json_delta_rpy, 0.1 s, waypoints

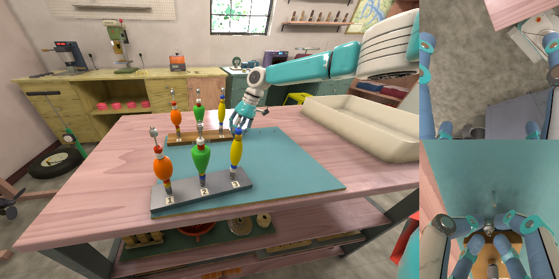R 527 -411 35, 11 27 -96, -39 90 21, 19, tips 0 -16 123, 16 0 123, 0 16 123, -16 0 123. L 476 258 403, 0 0 -100, 0 -100 0, 126, tips 0 73 123, 73 0 123, 0 -73 123, -73 0 123. Base. Head -32 34. Camera 151 -46 341, 70 -43 -57, -52 -85 0

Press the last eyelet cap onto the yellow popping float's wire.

{"right": {"position": {"x": -1.6, "y": -2.8, "z": -8.1}, "rotation": {"roll": -4.3, "pitch": 1.6, "yaw": -0.1}, "grip": 0.14, "thumb": {"thumb_x": 0.0, "thumb_y": 0.8, "thumb_z": 0.5}, "index": {"index_x": 0.2, "index_y": 0.0, "index_z": 0.3}, "middle": {"middle_x": 0.0, "middle_y": -0.2, "middle_z": 0.2}, "ring": {"ring_x": 0.2, "ring_y": 0.0, "ring_z": 0.2}}, "left": {"position": {"x": -0.4, "y": 0.3, "z": -0.1}, "rotation": {"roll": 0.0, "pitch": -0.1, "yaw": -0.1}}, "base": {"forward": -0.8, "left": 0.0, "turn_left": -0.1}, "head": {"pan": 0.9, "tilt": -0.1}}
